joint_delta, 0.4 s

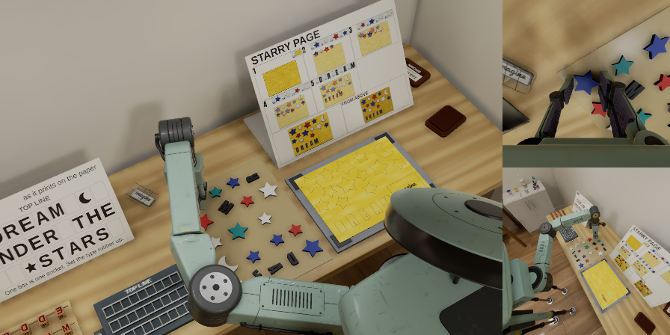R joints -66 100 84 85 81 97 9, 750 219 873, 0 0 -100, -49 -87 0, 43. Torso joints 585. Base. Camera -101 448 2147, 54 -25 -80, -48 -88 -5

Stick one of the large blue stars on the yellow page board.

R499500500501500500500486
